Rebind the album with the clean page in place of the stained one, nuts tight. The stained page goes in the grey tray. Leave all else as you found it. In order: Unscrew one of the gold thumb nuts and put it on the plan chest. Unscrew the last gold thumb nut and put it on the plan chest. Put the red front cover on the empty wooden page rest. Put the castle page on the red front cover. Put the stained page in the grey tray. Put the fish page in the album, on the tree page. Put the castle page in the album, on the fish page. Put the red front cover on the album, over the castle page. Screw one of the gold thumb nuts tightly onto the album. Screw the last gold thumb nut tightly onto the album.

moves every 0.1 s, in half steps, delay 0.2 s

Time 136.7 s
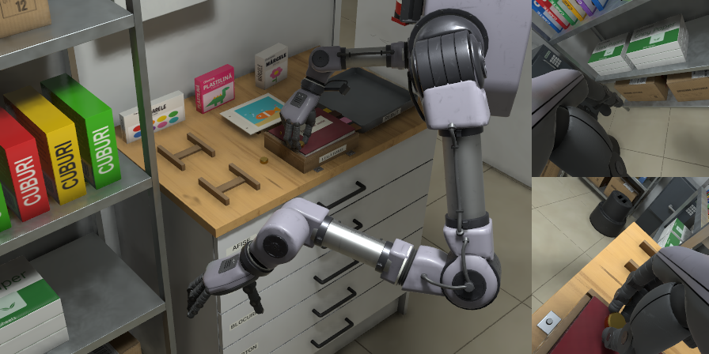C536 R525786686500600501441501420015t517531624i522563626m505560625r488543556l472540550e612714681 L484759511500600500598500481096t515512623i526395624m505394625r484394622l460398603e586720488

R508502501499386496500
R515502503501392496500t501510497m500499499
R524502508501434494500t501504499i499490497m500502500r500499502l500499502
R527500515t501493501i500499498m500508501r500499505l501497505
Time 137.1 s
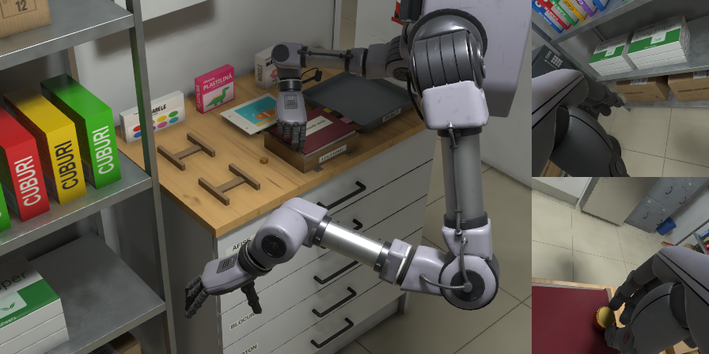C536 R521786684496600499529500404008t515538622i522565627m505557624r488543556l472540550e582719673 L483758510500600500598500481096t515512623i526395624m505394625r484394622l460398603e586720488

R526498520t500486502i501505499m500511502r500497507l500499505
R526496520504504491500t500488502i501506500m500509502r500498507l501498506
R528498517504544491500t499490502m500505501r500499505l500500505
R521500512503586495500t500496501
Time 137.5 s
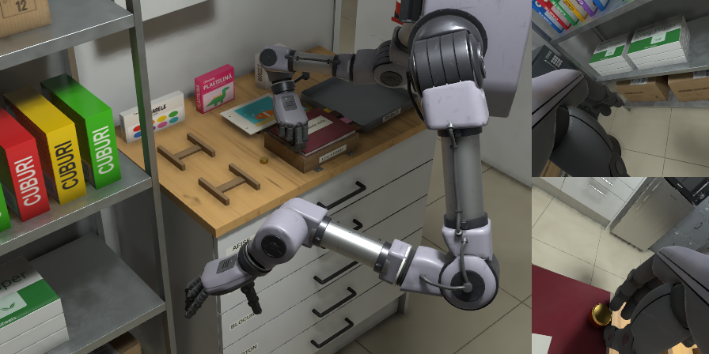C536 R522785685498600498536499407024t515528624i522568625m505567625r489540563l473538556e580719672 L483758510500600500598500481096t515512623i526395624m505394625r484394622l460398603e586720488

R500498502500608500500t500499500l500500501
R498498498500610500500i500499500
R500498500500612500500
R500500498498614502500
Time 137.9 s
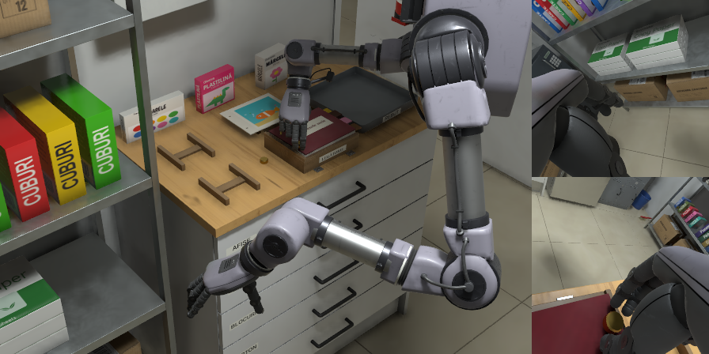C536 R525785687501600501476501403030t515524624i522570626m505569626r489540566l473538559e596717679 L484759511500600500598500481096t515512623i526395624m505394625r484394622l460398603e586720488

R500500498499614504500
R500498498500614502500
R498498498500612502500
R498498498501614504500
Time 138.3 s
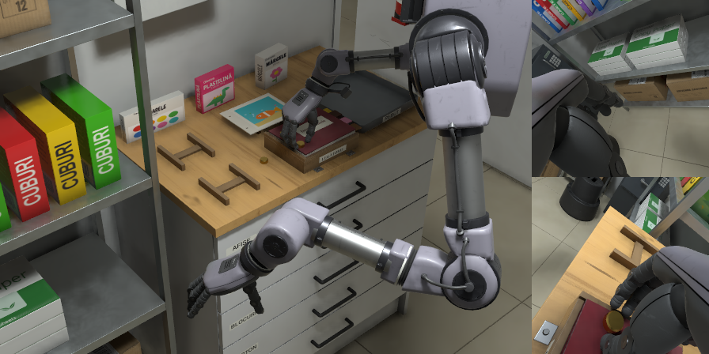C536 R525785686502600500408502461029t515525624i522569626m505569626r489540566l473537559e620714677 L484759511500600500598500481096t515512623i526395624m505394625r484394622l460398603e586720488

R497498496503614504500
R498496498502612502500
R496496499502614502500
R498498500502612502500
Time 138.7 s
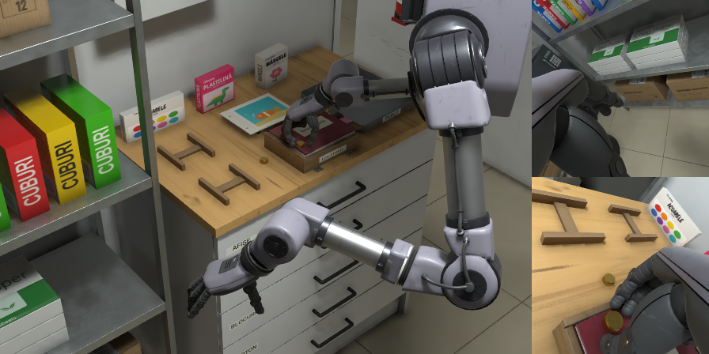C536 R525785686501600499406501533029t515525624i522569626m505569626r489540566l473537559e624720659 L484759511500600500598500481096t515512623i526395624m505394625r484394622l460398603e586720488

R498498498502612502500
R496498499502612502500
R496498499502614500500
R496498501502612500500
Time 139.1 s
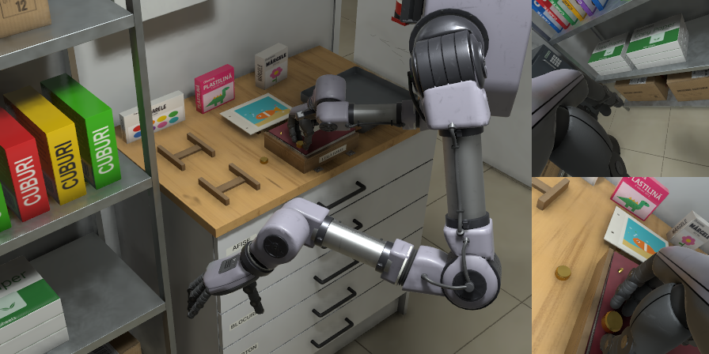C536 R525785686500600499461501592029t515525624i522569626m505569626r489540566l473537559e614727639 L484759511500600500598500481096t515512623i526395624m505394625r484394622l460398603e586720488

R498498500502612500500
R498498500502612498500
R498496500502614498500
R496496503502606498500t500501500i500497500m500498500
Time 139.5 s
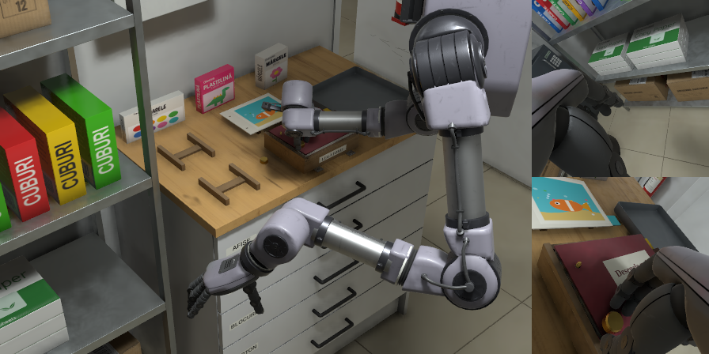C536 R525785686499600499551501586029t515525624i522569626m505569626r489540566l473537559e588729635 L484759511500600500598500481096t515512623i526395624m505394625r484394622l460398603e586720488

R497502505502566498500t500505500i499494500m500494500
R497504505502526500500i499494500
R500504502t500504500i499494500m500494500
Rt500504500i499494500m500494500
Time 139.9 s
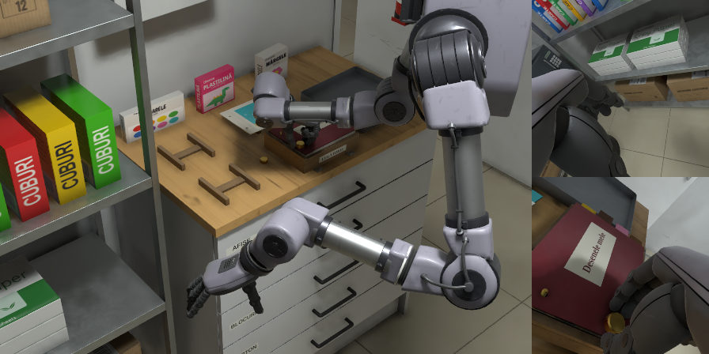C536 R525785687500600500586500551020t515528624i522563626m505564626r489540566l473537559e576727641 L484759511500600500598500481096t515512623i526395624m505394625r484394622l460398603e586720488

Rt500499500i500498500m500494500
Rt500503499i500497499m500498499
R498502498498492500500t501508498i500496498m500497498r500500499l500500499
R498502498498454500500t501513497i500494498m500496497r500500497l500500497
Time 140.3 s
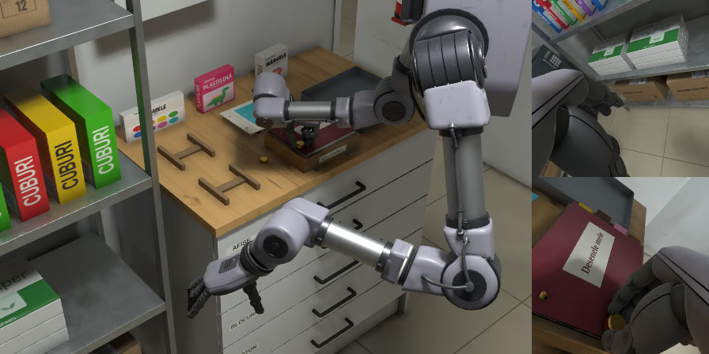C536 R525785687500600500586500550017t515528625i522560626m505561626r489540566l473537559e576727641 L484759511500600500598500481096t515512623i526395624m505394625r484394622l460398603e586720488

R498502498500412500500m500495497
R502502498500394500500t501510497m500494497r500500497l500500497
R502502498500392502500r500500497l500500498
R502502498500388502500t500510497m500495498l500500498
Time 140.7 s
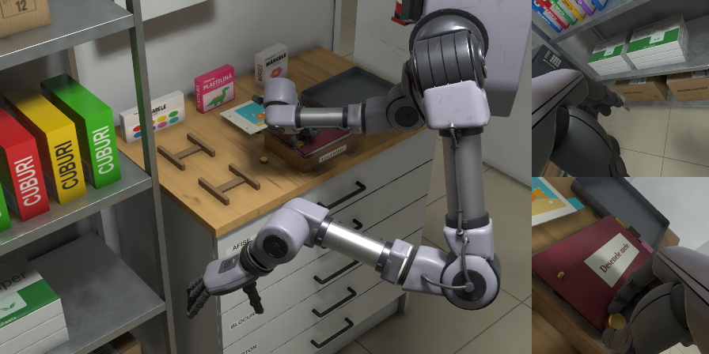C536 R524786687501600499549500587014t516531624i522560626m505561625r489540562l473537556e587729635 L484759511500600500598500481096t515512623i526395624m505394625r484394622l460398603e586720488

R502502498500388502500r500500497l500500498
R502502498500386502500
R502502498500386502500r500501497l500501498
R502502498500386500500
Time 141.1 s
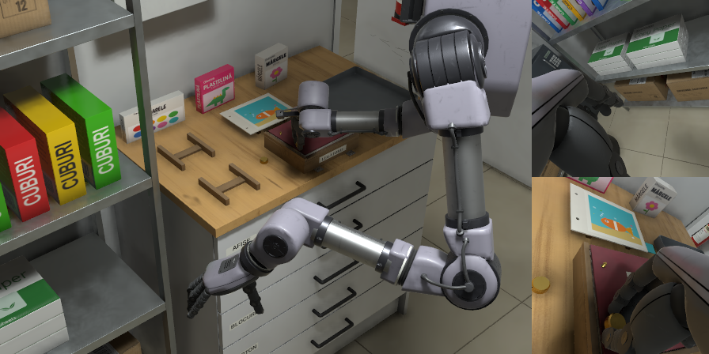C536 R524786686501600500468500595014t516531624i522560626m505560625r489540559l473537554e609728635 L484759511500600500598500481096t515512623i526395624m505394625r484394622l460398603e586720488

R504502499498390500500
R504502499498388500500t499510497r500501499l500501499
R504502499498390500500
R504502499498390500500
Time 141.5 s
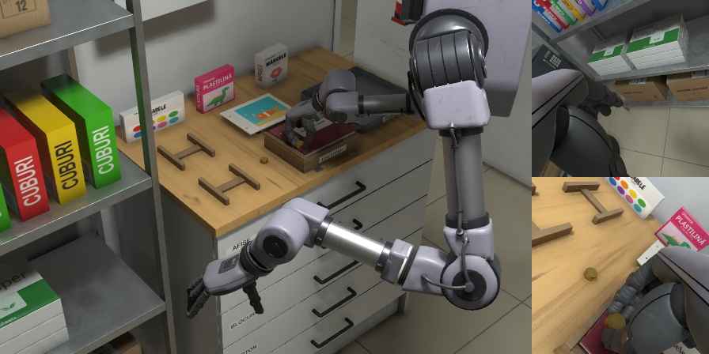C536 R524786686501600501408500539014t516531624i522560626m505560625r488541557l473539552e623723652 L484759511500600500598500481096t515512623i526395624m505394625r484394622l460398603e586720488

R504502501496388501500r500501499l500501499
R504502501496390499500
R502500502498388498500
R502500502498390498500
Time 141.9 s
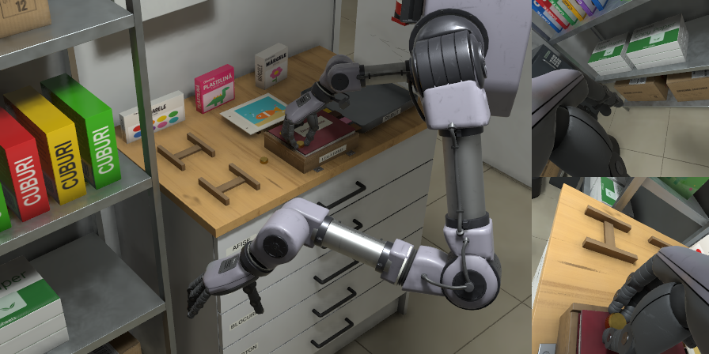C536 R525786686500600501409501458014t516531624i522560626m505561625r488543556l472540551e620714676 L484759511500600500598500481096t515512623i526395624m505394625r484394622l460398603e586720488

R503500504498390498500
R503500504498388498500i499492497m500497499
R504500501497386496500
R508502501499386496500t501510497m500498499
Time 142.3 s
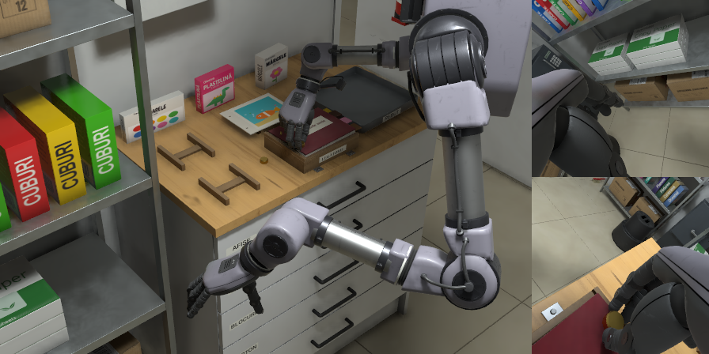C536 R524786686498600501468501405016t515531624i522566627m505558624r488543556l472540551e601716681 L483759511500600500598500481096t515512623i526395624m505394625r484394622l460398603e586720488

R515502503501394494500
R522502508501432494500t501503499i499491497m500502500r500499502l500500502
R527500513502472491500t500493502i500498499m500508502r500499505l501498505
R526498520t500487503i500504499m500512502r500499507l500499506
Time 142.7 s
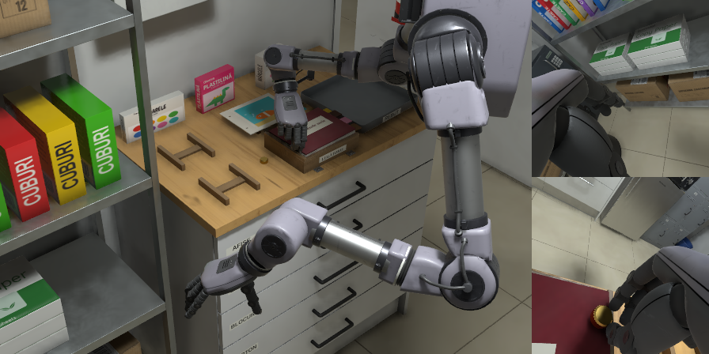C536 R521785684497600498536499407007t515538622i522564626m505557623r488542556l472540551e580719672 L483758510500600500598500481096t515512623i526395624m505394625r484394622l460398603e586720488

R526496520505506493500t500489502i501505499r500500507l500499505
R528496517505544493500i500504499r500499505l500499504
R518500511503586495500r500499503
R500498500500608500500
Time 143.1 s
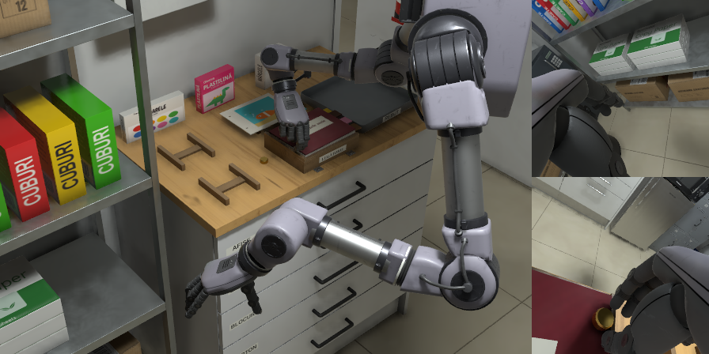C536 R525785686500600500525500403027t515526624i522569625m505568625r489541564l473538558e585719674 L484759511500600500598500481096t515512623i526395624m505394625r484394622l460398603e586720488

R500498498498612500500
R502500500498614500500
R498500500498614502500i500499500
R498500498500614502500
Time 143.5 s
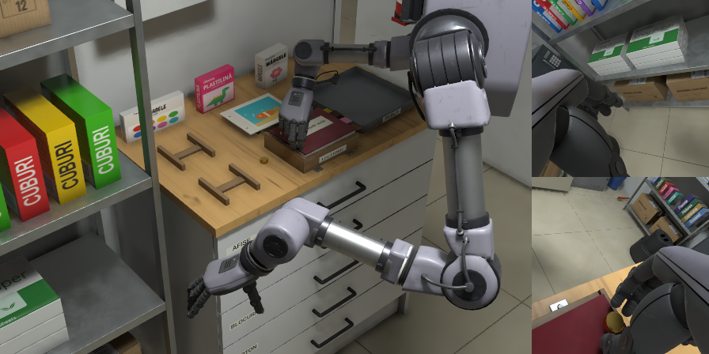C536 R525785686501600501457501410029t515525624i523569625m505568625r489540566l473537559e602715681 L484759511500600500598500481096t515512623i526395624m505394625r484394622l460398603e586720488

R500498498500614502500
R498498498501612504500
R498498498501614504500
R497498496501614504500
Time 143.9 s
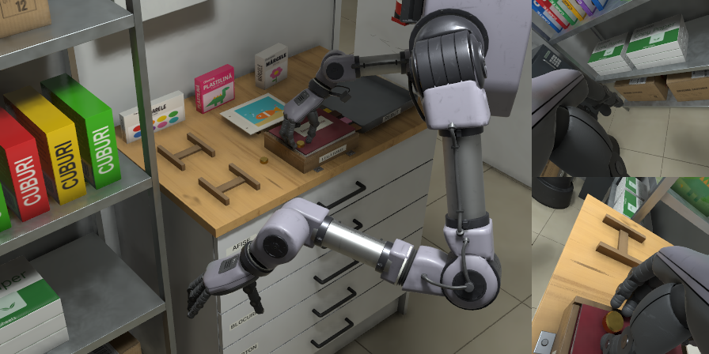C536 R525785687502600500402502482028t515525624i522569625m505568625r489540566l473537559e623715672 L484759511500600500598500481096t515512623i526395624m505394625r484394622l460398603e586720488

R498498498502614502500
R498498498502612502500
R498498500502612502500
R498498498502614500500
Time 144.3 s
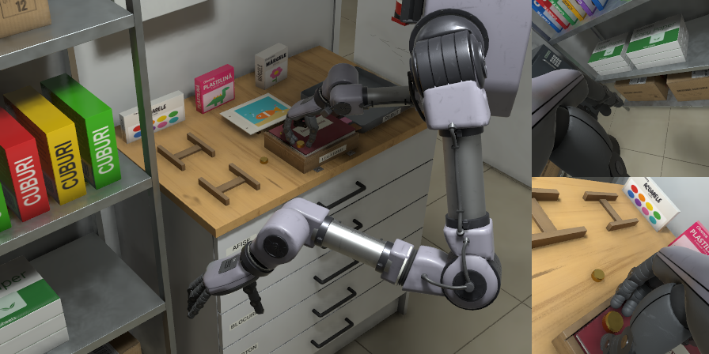C536 R525785686501600499420501560028t515525624i522569625m505568625r489540566l473537559e621724648 L484759511500600500598500481096t515512623i526395624m505394625r484394622l460398603e586720488

R496498499502614500500
R496498501504612499500
R498498500504614499500
R498498500502614500500
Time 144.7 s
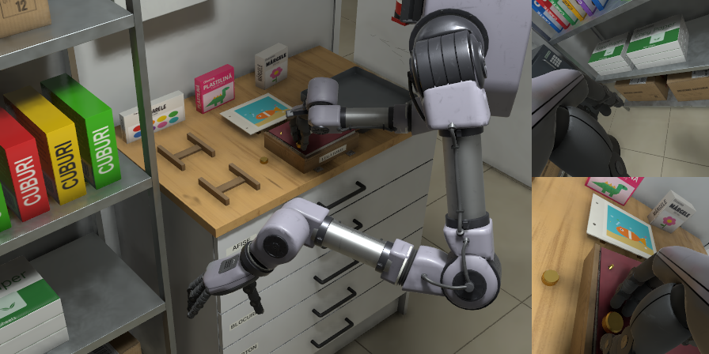C536 R525785686500600499481501598028t515525624i522569625m505568625r489540566l473537559e609728636 L484759511500600500598500481096t515512623i526395624m505394625r484394622l460398603e586720488

R498498500502610500500
R498496500502610500500
R496498501500604498500t500502500m500498500
R496500503500568498500t500505500i500497500m500495500
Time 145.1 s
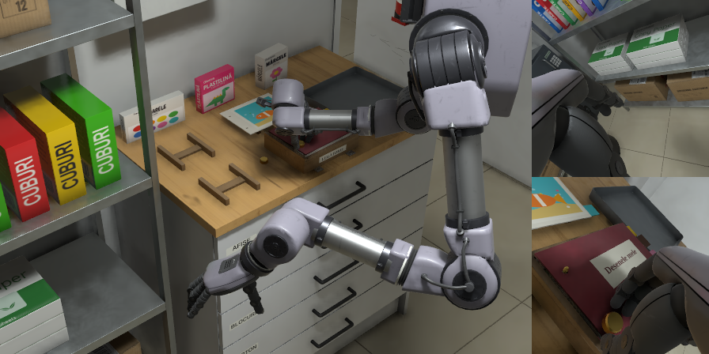C536 R525785686499600500567501574028t515525624i522569625m505568625r489540566l473537559e584729636 L484759511500600500598500481096t515512623i526395624m505394625r484394622l460398603e586720488

R497504505502524498500
Rt500505500i500497500m500495500
Rt500504500i500497500m500495500
Rt500502500i500497500m500495500
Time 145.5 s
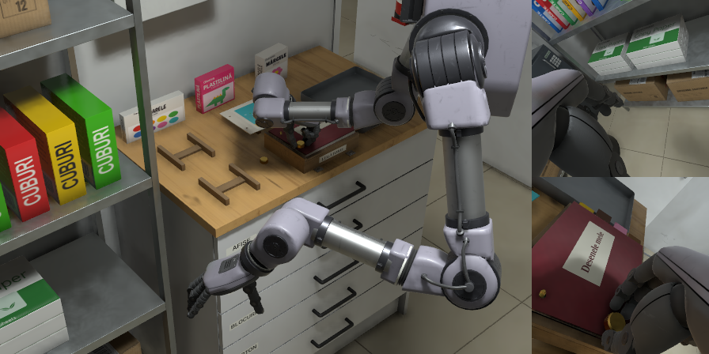C536 R525786686500600500586499551020t515530624i522566625m505563625r489540566l473537559e576727641 L484759511500600500598500481096t515512623i526395624m505394625r484394622l460398603e586720488

R500500502t500499500i500497501m500500499
Ri500496500m500501499
Ri500495500
R498500500500476500500i499494500
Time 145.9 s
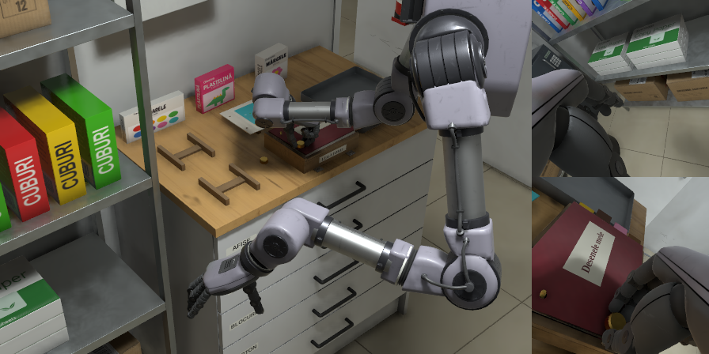C536 R525786687500600500586499551018t515529625i522562626m505562625r489540566l473537559e576727641 L484759511500600500598500481096t515512623i526395624m505394625r484394622l460398603e586720488

R498500498498432502500t501505499i500498500m500499500
R499502496498400502500t501509498i500497498m500496499r500500498l500501498
R502502498500390500500t501511497i500496497m500495498r500500497l500500497
R502500498502388500500t500511497i500495498r500500497
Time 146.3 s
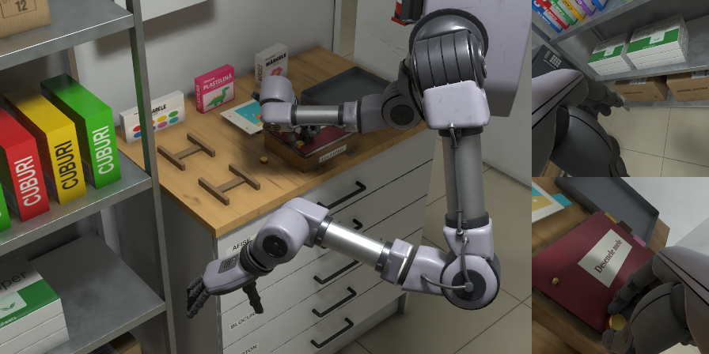C536 R524786687500600499557501582015t516531624i522560626m505562625r489540565l473538559e585729636 L484759511500600500598500481096t515512623i526395624m505394625r484394622l460398603e586720488

R502500498502388502500m500495498r500500497l500500498
R502500500500388502500t499510497r500500497l500500498
R504500499500388502500l500500498
R504500499500388502500r500501497l500500498
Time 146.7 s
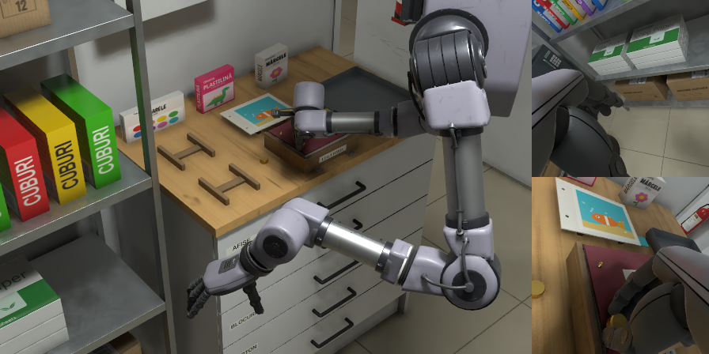C536 R524786686501600500478501597014t516532624i522559625m505562625r489540561l473538555e606729635 L484759510500600500598500481096t515512623i526395624m505394625r484394622l460398603e586720488

R504500499500388502500
R504500501500388502500r500501497l500501498
R502500502498388500500
R503500504498388500500
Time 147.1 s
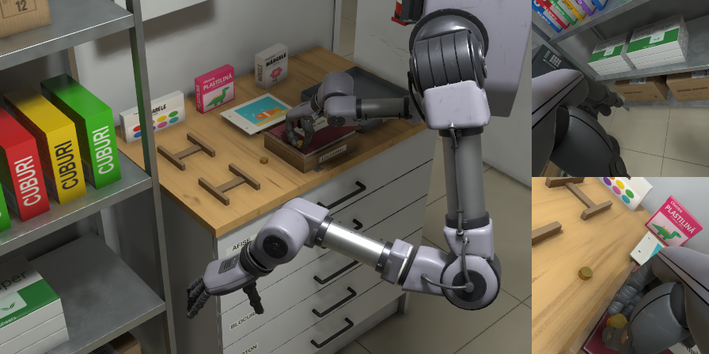C536 R524786685500600501413500549013t516532624i522559625m505562625r488541558l473538553e622724649 L484759510500600500598500481096t515512623i526395624m505394625r484394622l460398603e586720488

R503500504498388500500t498510497r500501499l500501499
R503500504498388500500
R503500504498388500500
R501498504498388500500
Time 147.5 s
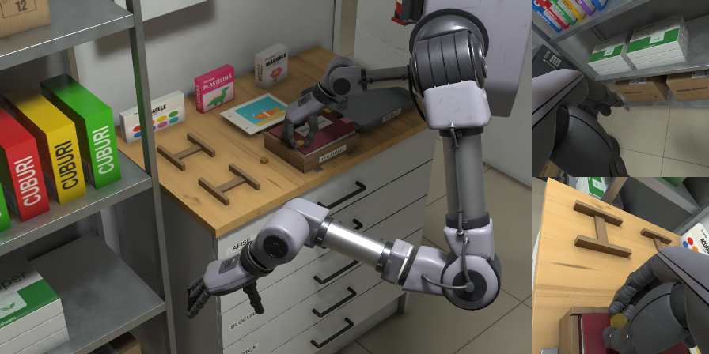C536 R525786686501600501405501469013t516532624i522559625m505562625r488542556l472539552e622715673 L484759511500600500598500481096t515512623i526395624m505394625r484394622l460398603e586720488

R499498504498386500500
R499500504498388498500
R499500504498386498500
R496500503498390498500
